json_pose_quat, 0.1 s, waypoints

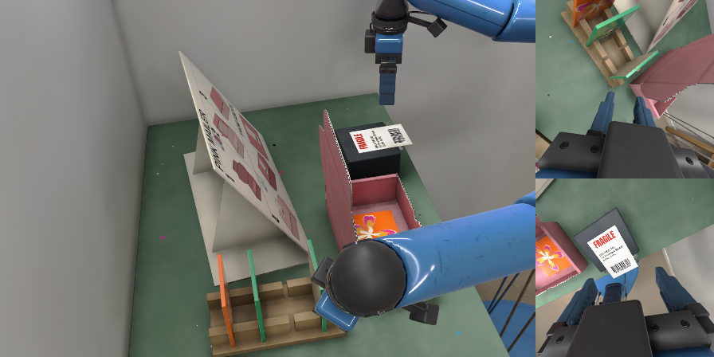R 412 -206 191, 0 0 -100, 0 -100 0, 94. L 463 315 171, 19 -55 -81, -43 -79 43, 33. Base. Camera 404 831 815, 20 -74 -64, -98 -18 -10
{"right": {"position": [0.412, -0.206, 0.191], "rotation": [0.000, 1.000, 0.000, 0.000], "gripper": 0.094}, "left": {"position": [0.463, 0.315, 0.171], "rotation": [0.263, 0.933, -0.188, 0.156], "gripper": 0.033}, "base": [0.000, 0.000, 0.000]}

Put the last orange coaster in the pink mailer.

{"left": {"position": [0.506, 0.311, 0.175], "rotation": [0.232, 0.925, -0.259, 0.149]}, "base": [0.001, 0.000, 0.000]}
